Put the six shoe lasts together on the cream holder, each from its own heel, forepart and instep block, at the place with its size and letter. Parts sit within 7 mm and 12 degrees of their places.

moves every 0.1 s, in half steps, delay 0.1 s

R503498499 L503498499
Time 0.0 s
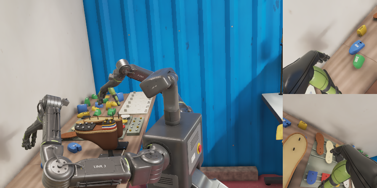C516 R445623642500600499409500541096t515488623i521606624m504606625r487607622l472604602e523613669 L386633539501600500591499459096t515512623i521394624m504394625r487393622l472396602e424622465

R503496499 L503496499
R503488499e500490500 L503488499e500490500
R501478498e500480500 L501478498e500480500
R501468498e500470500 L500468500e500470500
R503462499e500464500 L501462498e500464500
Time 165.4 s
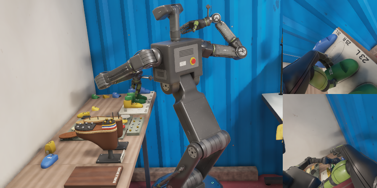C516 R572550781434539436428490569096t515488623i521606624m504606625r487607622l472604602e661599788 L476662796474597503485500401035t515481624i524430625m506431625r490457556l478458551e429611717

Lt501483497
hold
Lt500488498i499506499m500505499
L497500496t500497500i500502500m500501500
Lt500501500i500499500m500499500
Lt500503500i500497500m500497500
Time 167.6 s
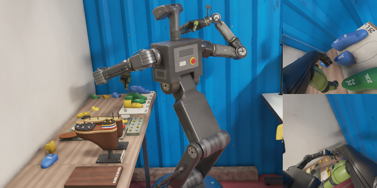C516 R572550781434539436428490569096t515488623i521606624m504606625r487607622l472604602e661599787 L456651808482598499511501401052t515487624i524420626m506419625r490460566l478461559e427604718

L417514550505472491500
L415514549505472491500
L416514547505470491500
L418514548505470491500
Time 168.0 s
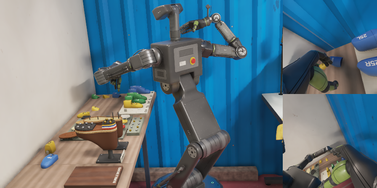C516 R572550781434539436428490569096t515488623i521606624m504606625r487607622l472604602e661599787 L438654819490599497532501405052t515487624i524420626m506419625r490460566l478461559e428605722

L418514548505472491500
L418514548502472492500
L420514547502472492500
L433512540503476495500
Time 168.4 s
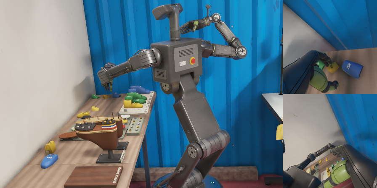C516 R572550781434539436428490569096t515488623i521606624m504606625r487607622l472604602e661599787 L420658830498600497552499414052t515487624i524420626m506419625r490460566l478461559e432606732

L451508527504482496500
L474502512503490499500
hold
hold
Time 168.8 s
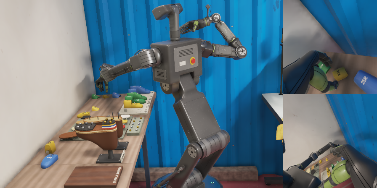C516 R572550782434539436428490569096t515488623i521606624m504606625r487607622l472604602e661599787 L411660835501600499561498421052t515487624i524420626m506419625r490460566l478461559e437605741

L501498498
hold
L500500500e498492499
L499508497502504501500
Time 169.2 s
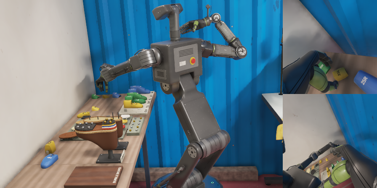C516 R572550781434539436428490569096t515488623i521606624m504606625r487607622l472604602e661599787 L411660836500600499561499421052t515487624i524420626m506419625r490460566l478461559e437605741

L497518496502506501500
L499530497
L499540497
L499542497
